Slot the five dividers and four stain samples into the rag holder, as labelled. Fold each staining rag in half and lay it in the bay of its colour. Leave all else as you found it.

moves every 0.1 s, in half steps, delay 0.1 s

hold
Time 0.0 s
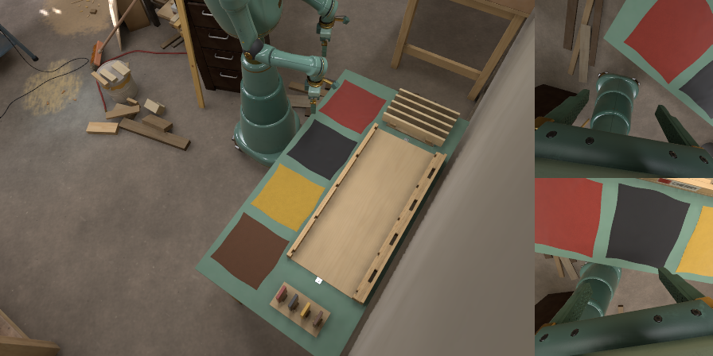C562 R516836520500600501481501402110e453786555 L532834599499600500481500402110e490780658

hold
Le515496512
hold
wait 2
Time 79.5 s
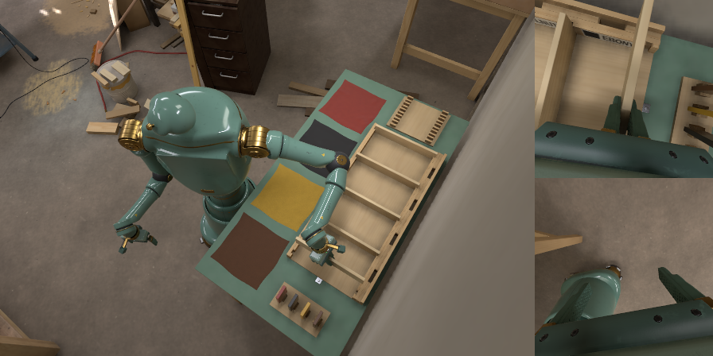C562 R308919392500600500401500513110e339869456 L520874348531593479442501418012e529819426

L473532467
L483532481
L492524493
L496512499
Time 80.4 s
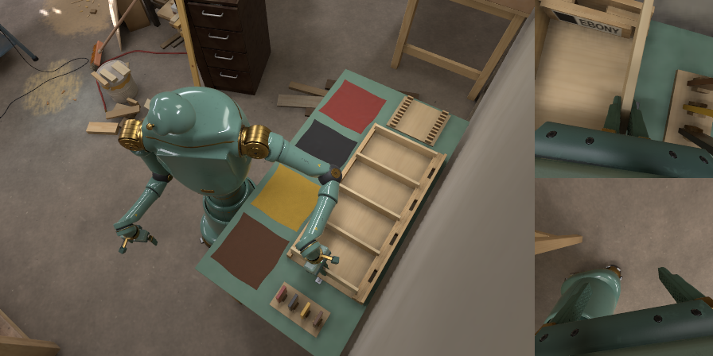C562 R307919392501600500401500513110e339869456 L516881343531593478442500419012e524827422

L505502504
L503504503
L499506502
L499508502
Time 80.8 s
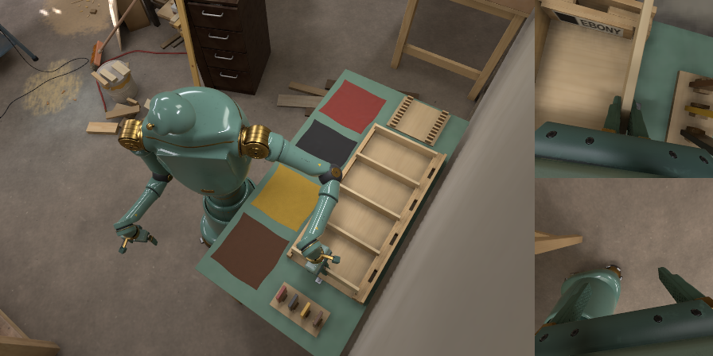C562 R307919392501600500401500513110e339869456 L517882343531593478442500419012e524827423

L500508500
L500508500
L500506500
L499508502
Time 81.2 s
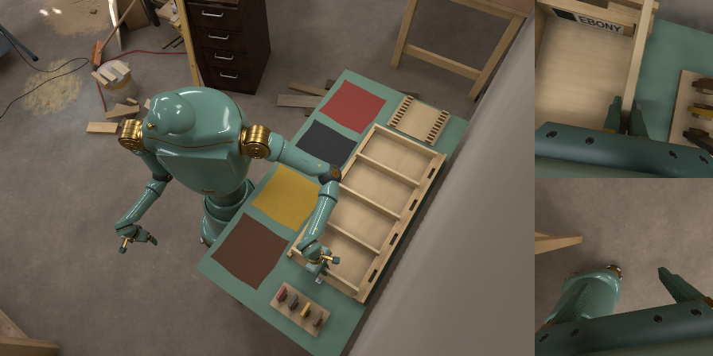C562 R307919392501600500401500513110e339869456 L516884343531593478442500419012e524828423

L499508502
L500508500
L500508500
L500506500
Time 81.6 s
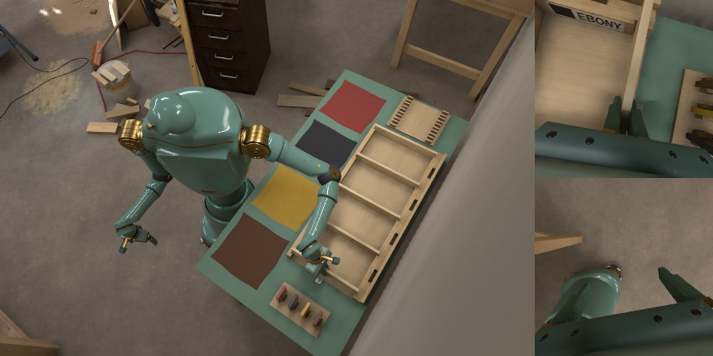C562 R307919392501600500401500513110e339869456 L517886343530593478442500419012e523829423

L499506502
L499508502
L500508500
L500508500
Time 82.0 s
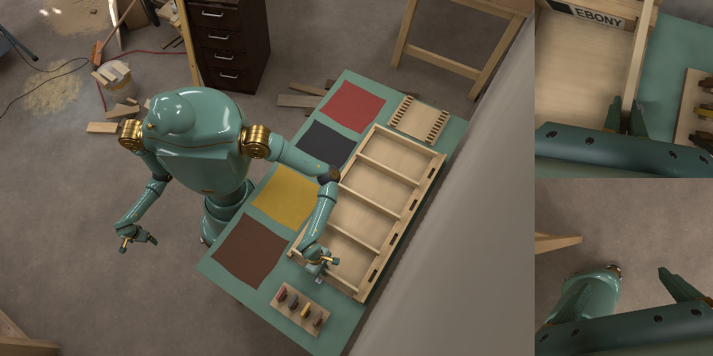C562 R307919392501600500401500513110e339869456 L517888343530593478442500419012e523830423

L500508500
L499508502
L499506502
L498508499
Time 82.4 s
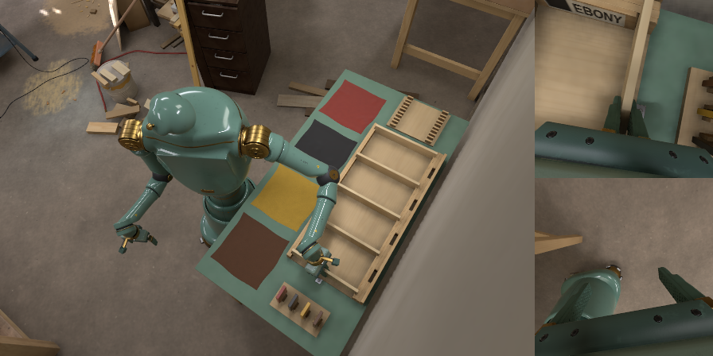C562 R307919392501600500401500513110e339869456 L517890343531593478442500419012e522831423

L498508499
L500508500
L499508502
L500500500
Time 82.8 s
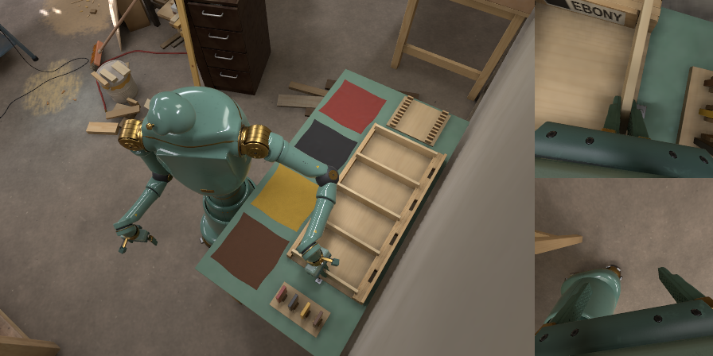C562 R307919392501600500401501513110e339869456 L516891343531593478442500419012e522832423

hold
hold
hold
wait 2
L500500500500500500519
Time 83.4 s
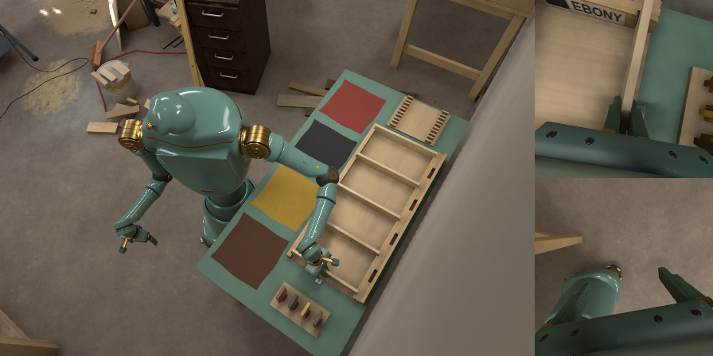C562 R307919392501600500401500513110e339869456 L516891343531593478442500419012e522832423

hold
L500500500499500502500
hold
hold
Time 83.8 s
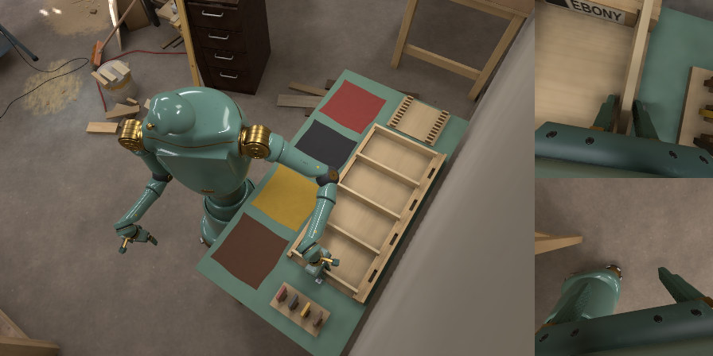C562 R307919392501600500401500513110e339869456 L516891343530593478442499418031e522832423

hold
L499486502
L499470502
L499454502
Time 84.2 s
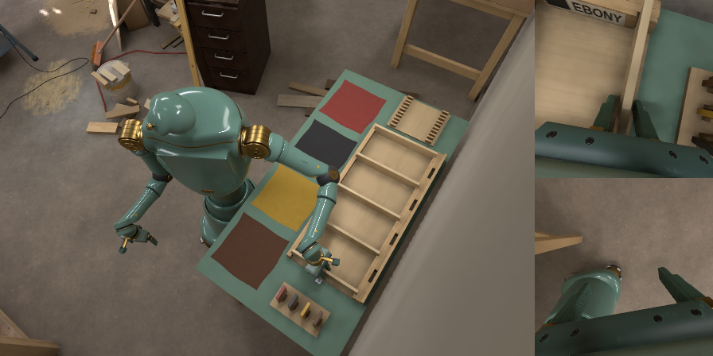C562 R307919392500600500401500513110e339869456 L516888343530593478442499418031e523830424

L498444499501500498508
L492436497499500497500
L482432496498500495513
L461434491494500492500
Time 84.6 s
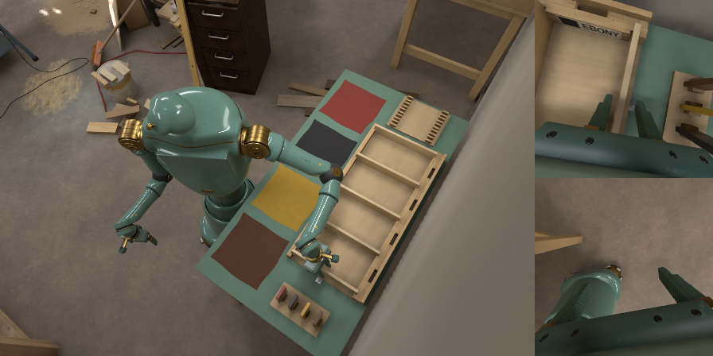C562 R307919392500600500401500513110e339869456 L515875343532592477442500419052e525824422

L442440484493498491510
L430458482493498489500
L426476481493500489506
L422488481493500491500
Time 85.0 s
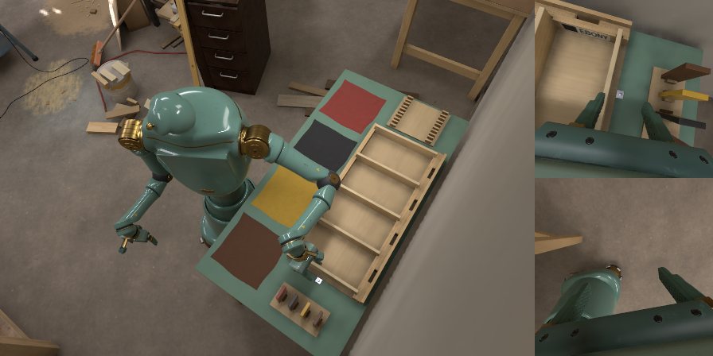C562 R307919392500600500401500513110e339869456 L501865339539588472442500418068e520828413

L419496483493500491506
L415498481493500489500
L416498479493500489506
L420498474493500489500
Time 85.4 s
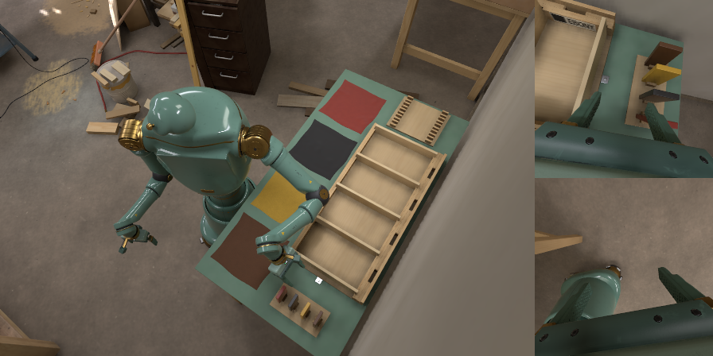C562 R307919392500600500401500513110e339869456 L483865334546583468442500418080e507836402

L428500469493500491500
L444504466494502494500
L462508463496502494500
L477512469
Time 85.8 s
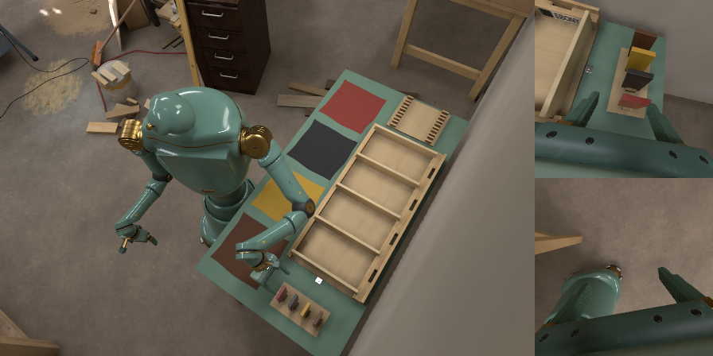C562 R307919392500600500401500513110e339869456 L471865328550579465442500418080e497839395

L488514479500500500503
L495510490
hold
hold
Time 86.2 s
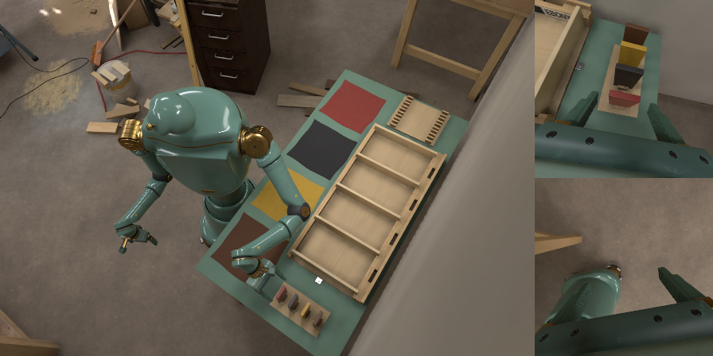C562 R307919392500600500401500513110e339869456 L469868324551579465442500418083e492839392

hold
hold
L505506498
L509514493
L514524490
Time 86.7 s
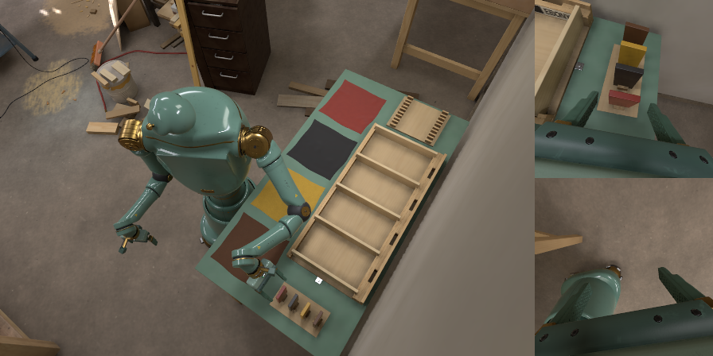C562 R307919392501600500401501513110e339869456 L469869323550579464442500418083e493839392

L517530489499500502494
L519532488
L519530488500500500495
L517524489
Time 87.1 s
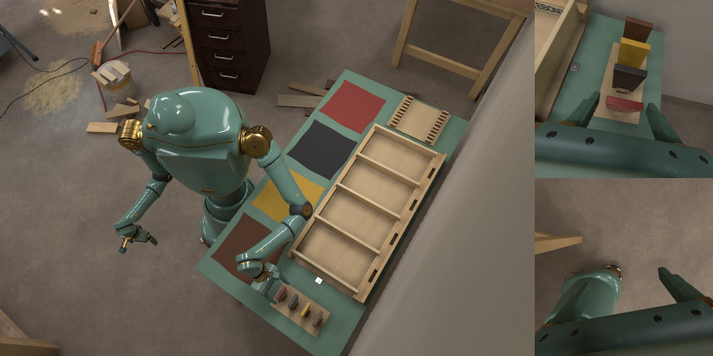C562 R307919392501600500401501513110e339869456 L473875321550579465442500418072e495838393

L511516493
L506508496
hold
hold
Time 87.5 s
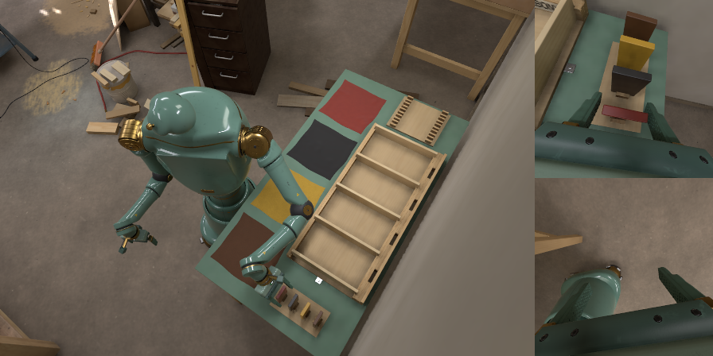C562 R307919392501600500401500513110e339869456 L475878319550579465443500418072e495838393

L499498502500502500490
hold
hold
hold
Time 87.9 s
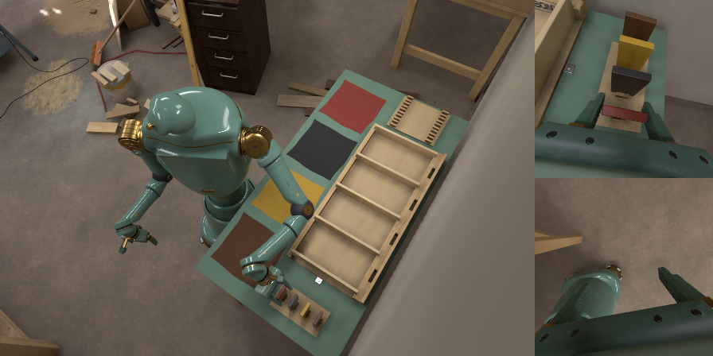C562 R307919392501600500401500513110e339869456 L475878319550579464442500419062e496838393

L500500500500500500460
L500500500500500500460
L500500500500500500490
L500500500498500499490
L500500500498500499490
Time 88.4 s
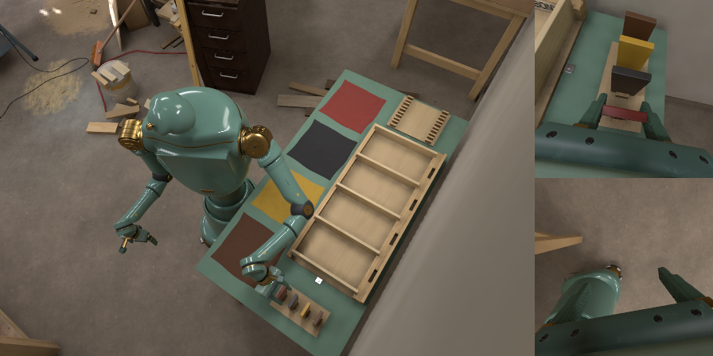C562 R307919392501600500401501513110e339869456 L475878319550579464442500419055e496838393

hold
hold
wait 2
L499484502
L501468503
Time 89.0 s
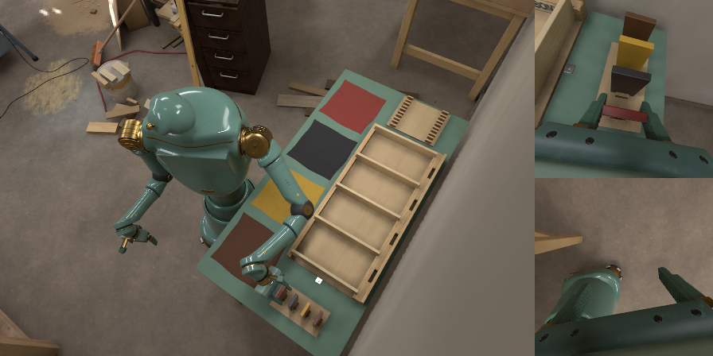C562 R307919392501600500401501513110e339869456 L475877319550579464442500419055e496838393

L503454503
L507446511500498500500
L524442534e530488512
L542444557e555482532
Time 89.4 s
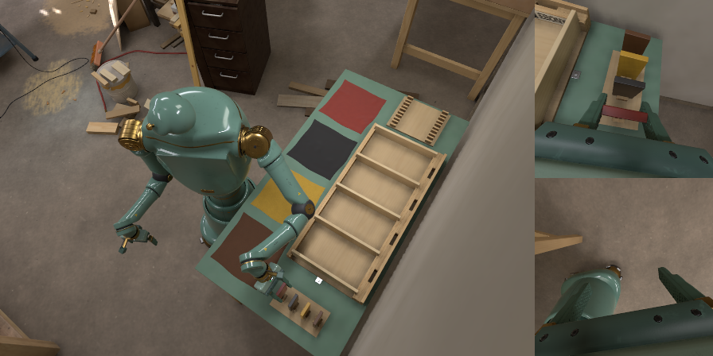C562 R307919392501600500401501513110e339869456 L477866322550579464442499419055e499836394

L555456574
L559472580
L559488575
L557496567
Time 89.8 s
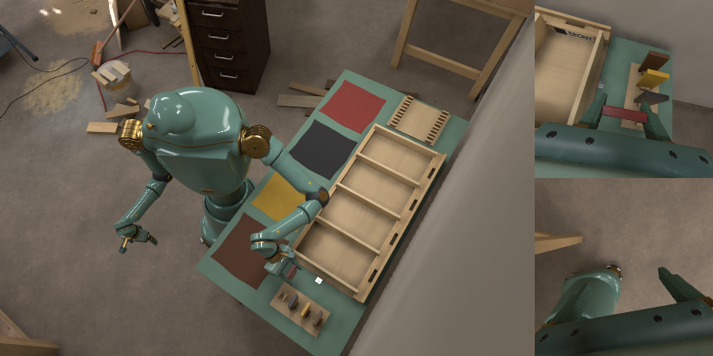C562 R307919392501600500401501513110e339869456 L489860338550578463442499419055e514831406

L561500561
L566502559
L571500557
L574500555
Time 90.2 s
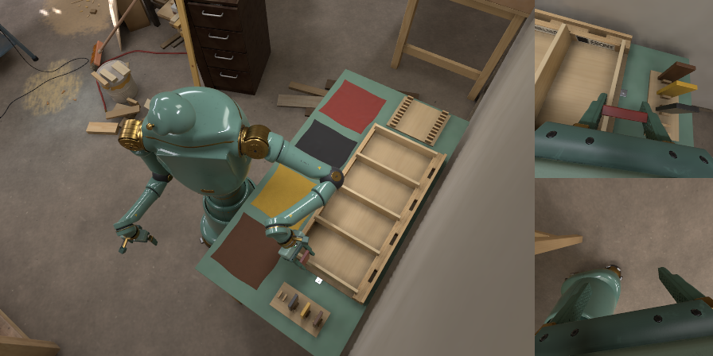C562 R307919392501600500401501513110e339869456 L501860350550578464442499418055e525821417

L575500552
L577498546
L579498542502502501500
L582498543
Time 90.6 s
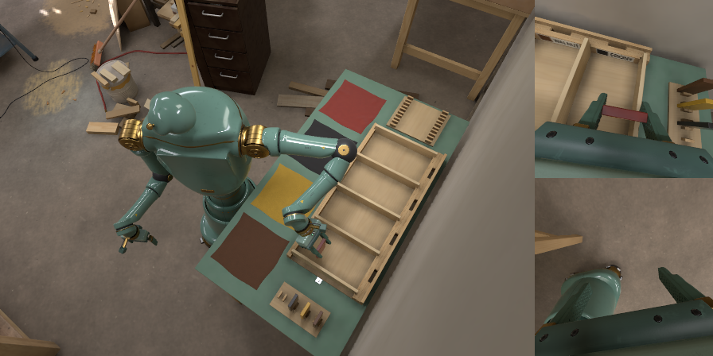C562 R307919392501600500401501513110e339869456 L520860361551578464442500419055e533778426

L586496545
L588496545
L591498544
L591500542
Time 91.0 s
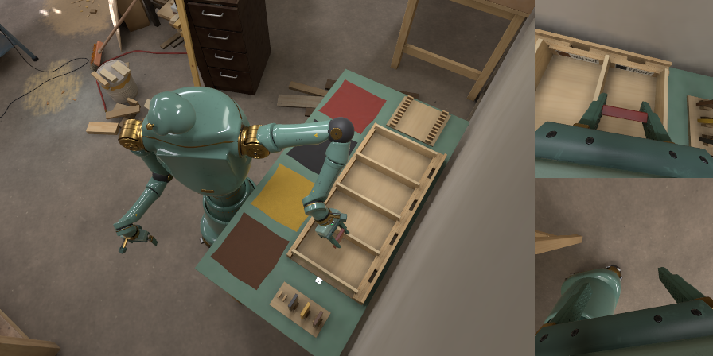C562 R307919392501600500401501513110e339869456 L539860371550578464442500419055e528759432

L592500540
L590500540
L589498542
L591498542
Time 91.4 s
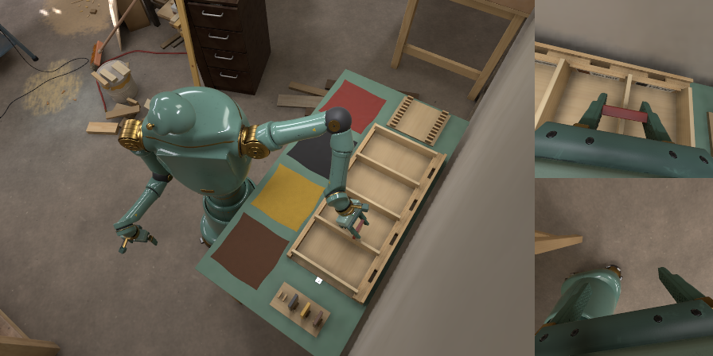C562 R307919392501600500401501513110e339869456 L556860378550579464442500419055e527756436

L589500543
L587500543
L584498544
L584498546
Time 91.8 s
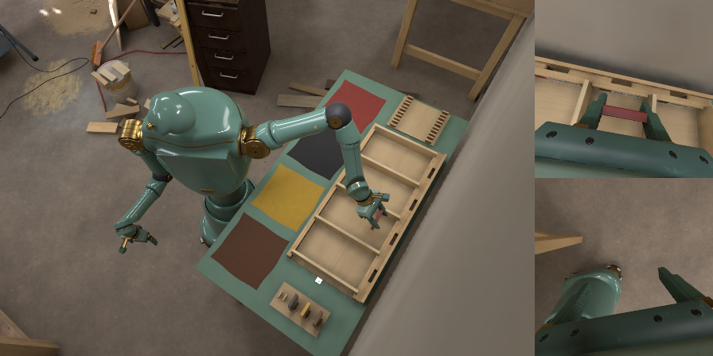C562 R307919392501600500401501513110e339869456 L578860389550579464442499419055e528756442

L582500550
L583500552
L587502555
L585504555
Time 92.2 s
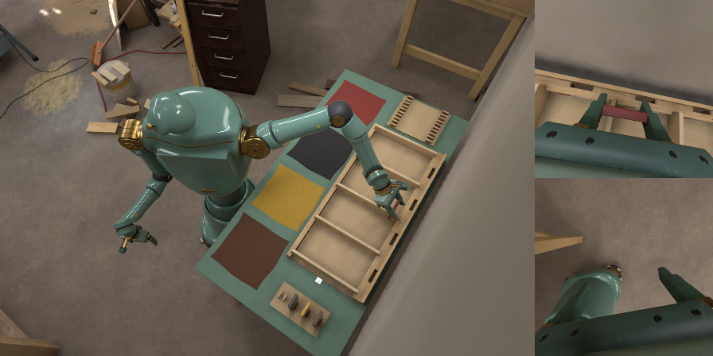C562 R307919392501600500401501513110e339869456 L594860398550579464442499419055e529760446

L583504552
L576506543
L565510531
L553516518
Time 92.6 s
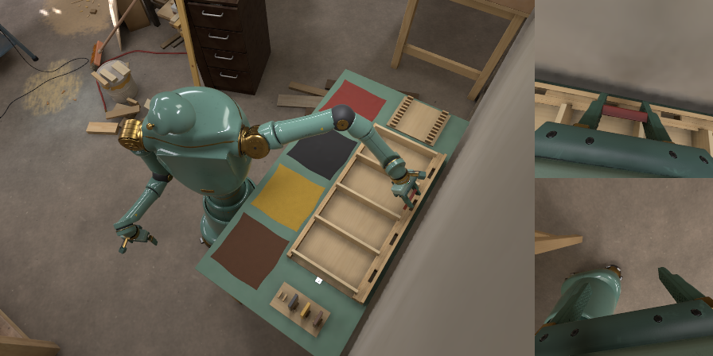C562 R308919392501600500401501513110e339869456 L613862409550579463442499419055e533772448

L540522507
L525524502
L511514500
L502504501
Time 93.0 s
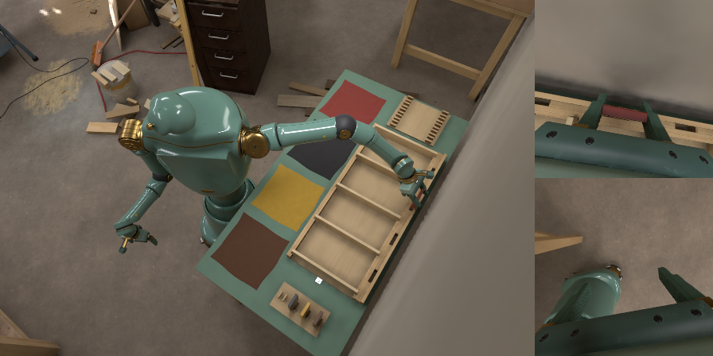C562 R308919392501600500401500513110e339869456 L619866410550579464442499419055e535779446

hold
hold
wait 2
L499500504
L496500505
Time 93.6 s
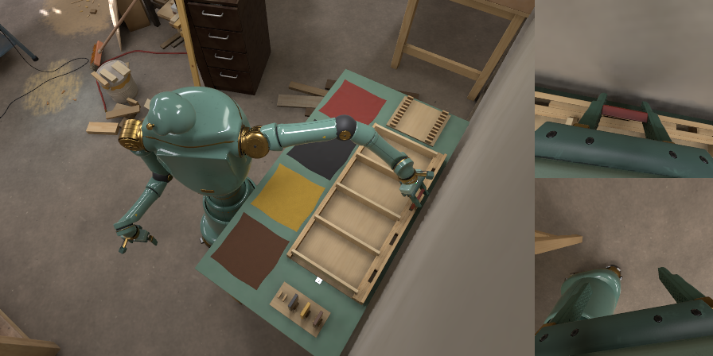C562 R307919392500600500401500513110e339869456 L619867410550578464442500419055e535780446

L496502505
L499506502
L501508498
L503508499
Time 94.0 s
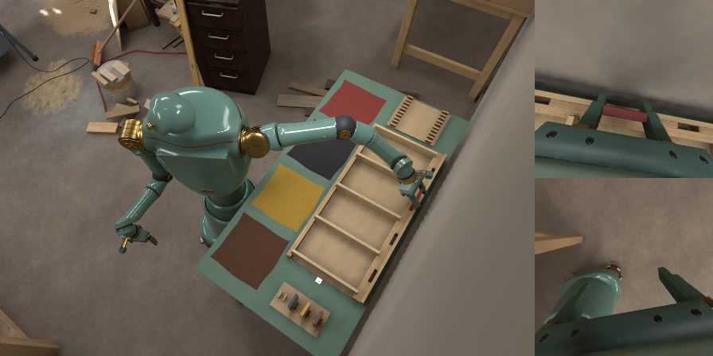C562 R307919392501600500401500513110e339869456 L618868410550578464442499419055e535781446

L502506501
L501506498
L501508498
L500508500
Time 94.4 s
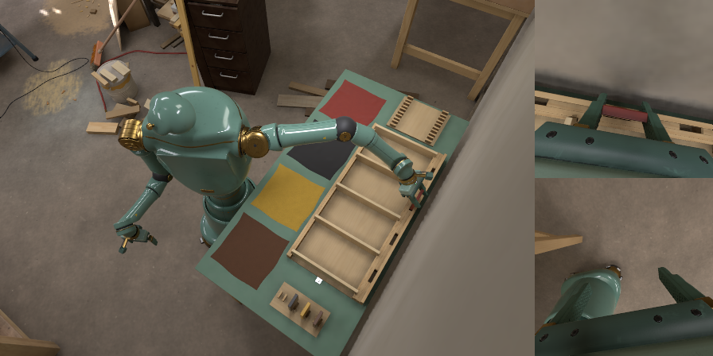C562 R307919392501600500401500513110e339869456 L619870410550579464442500419055e535783445

L499508502
L500508500
L500508500
L500508500
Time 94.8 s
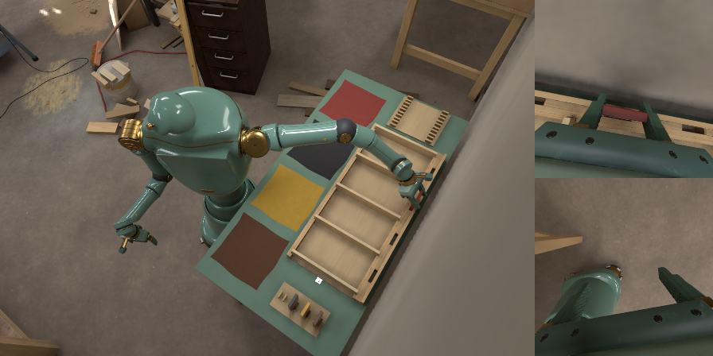C562 R307919392501600500401500513110e339869456 L619871410550578464442500419055e536784445

L498508499
L497506501
L499506502
L499508502
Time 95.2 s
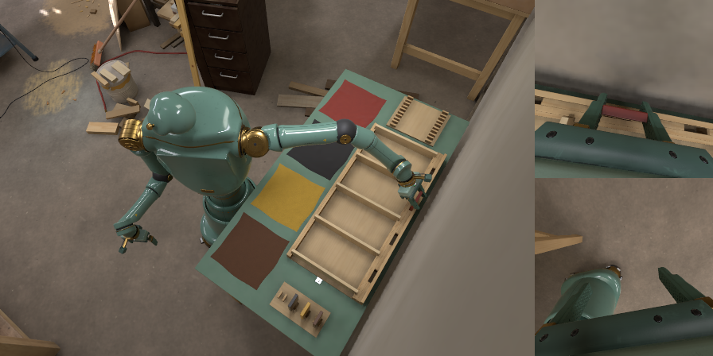C562 R307919392500600500401500513110e339869456 L619873410550578464442500419055e536785445

L500508500
L500506500
L500508500
L500508500
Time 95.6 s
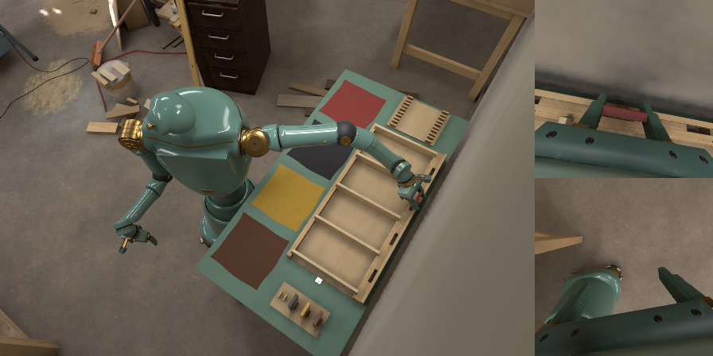C562 R307919392501600500401500513110e339869456 L619875410550578464442500419055e536787444

L500508500
L499508502
L499508502
L499506502
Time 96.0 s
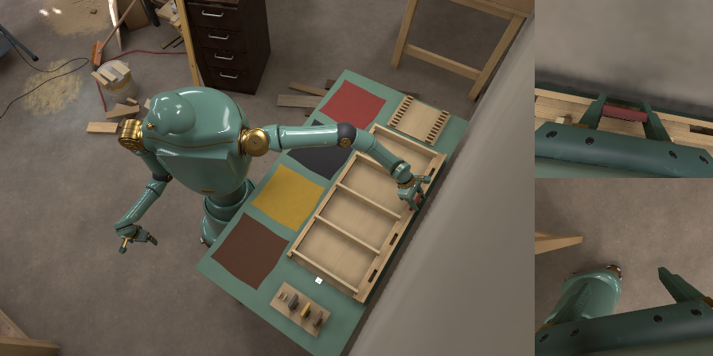C562 R307919392501600500401500513110e339869456 L619877410550578464442500419055e536789444

L500506500
L500508500
hold
hold
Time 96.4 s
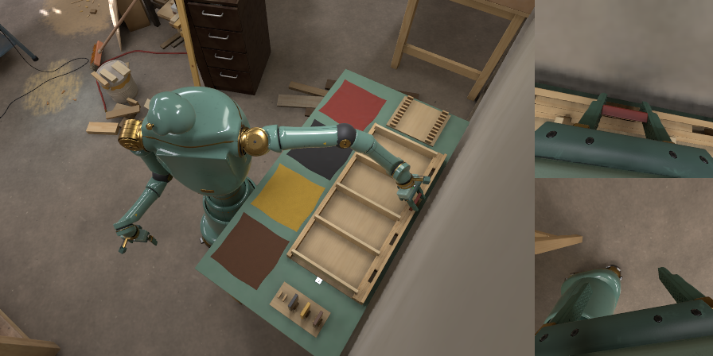C562 R307919392501600500401501513110e339869456 L619878410551578464442500419055e536790443

hold
L498504499502500501523
L498502499
hold
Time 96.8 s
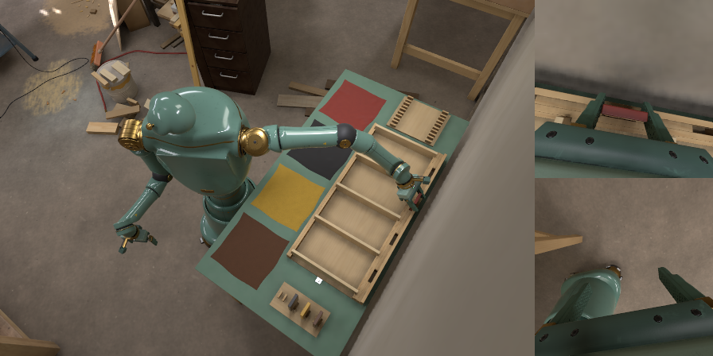C562 R308919392501600500401500513110e339869456 L619878410550579464442500418078e536790443

hold
hold
hold
hold
L494488506
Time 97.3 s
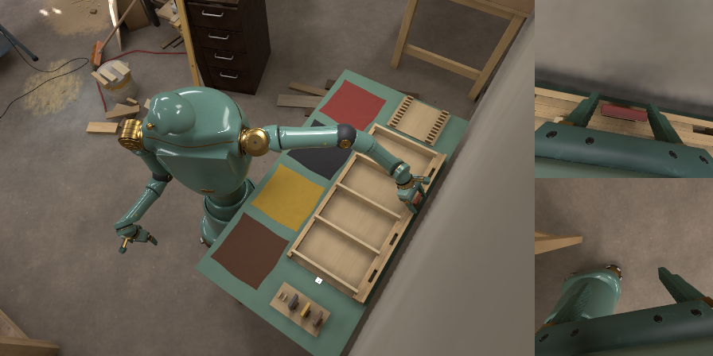C562 R308919392500600500401500513110e339869456 L619878410550579464442500419078e536790443

L485472514499500502504
L474458521
L463452521
L442450507
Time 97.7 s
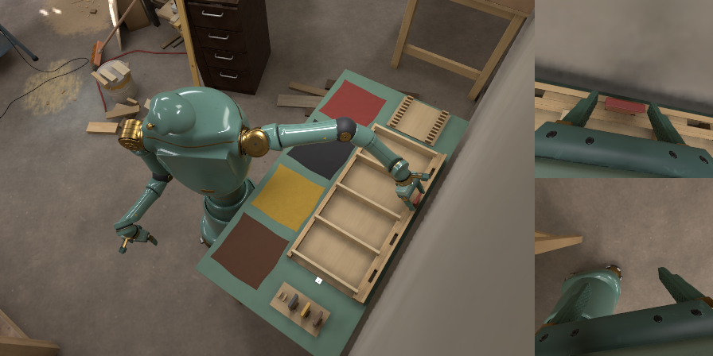C562 R308919392500600500401500513110e339869456 L615873413550579465442500418082e535782448

L422454492
L413466476
L413480465498500499500
L416492462
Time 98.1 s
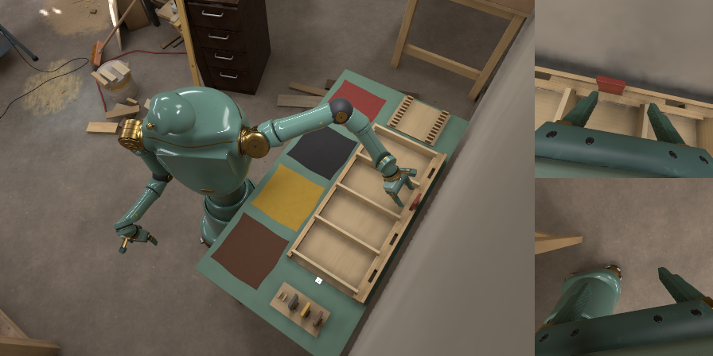C562 R307919392500600500401500513110e339869456 L598863411550579465442500418082e530765457

L419498459e492476499
L420502457
L420502455
L419500453
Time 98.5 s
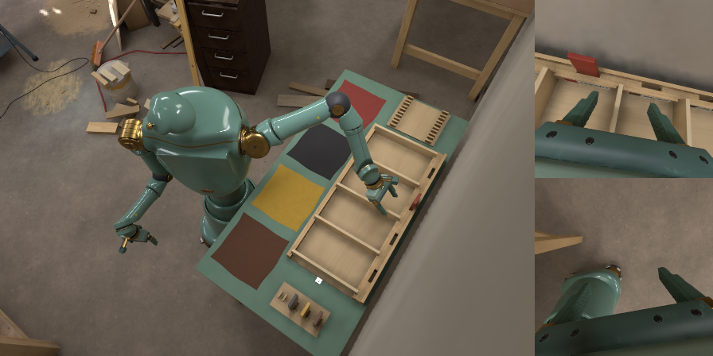C562 R307919392501600500401500513110e339869456 L581863402551578464442500418082e529761456

L420498449
L421500447
L420500445
L420500445
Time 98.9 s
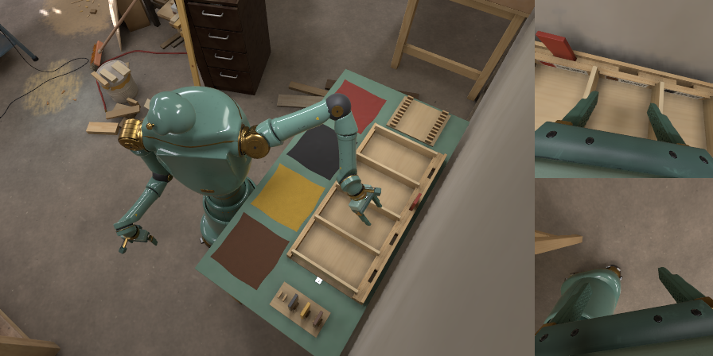C562 R307919392500600500401500513110e339869456 L563863391551579464442500418082e530762452

L420500443
L419500440
L420500438
L422500437
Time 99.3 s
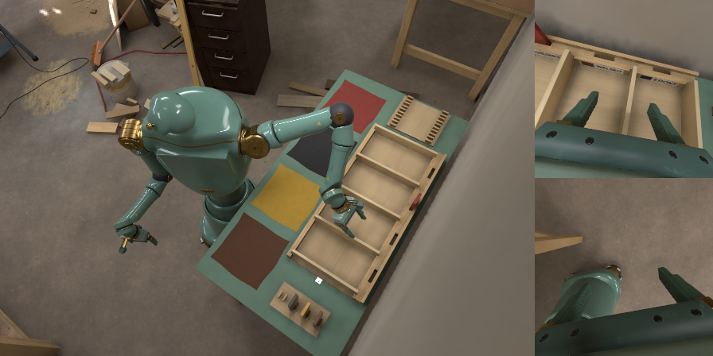C562 R307919392500600500401500513110e339869456 L548863380550579464442500418082e532766447

L422498437
L421498434
L424498433
L424500433
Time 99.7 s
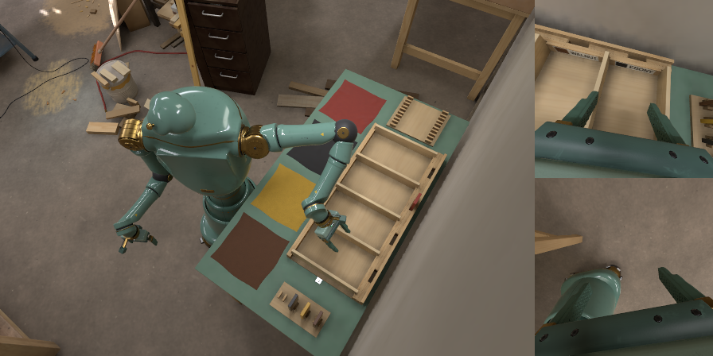C562 R307919392500600500401500513110e339869456 L529863364550579464442500418082e535783434

L424500433
L428498433
L428498433
L428498433
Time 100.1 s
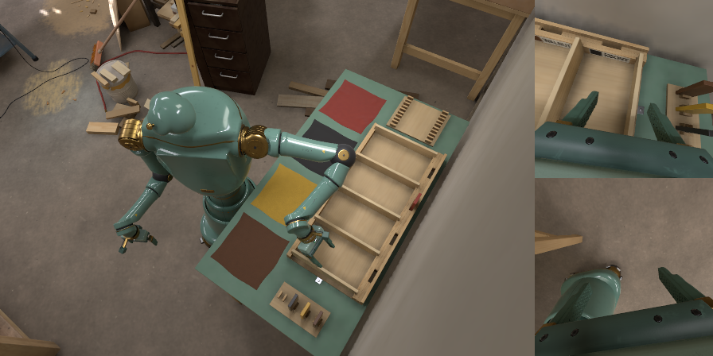C562 R307919392500600500401500513110e339869456 L515863352550579465442500418082e533798423

L428500433
L431498431
L433500432
L434504433
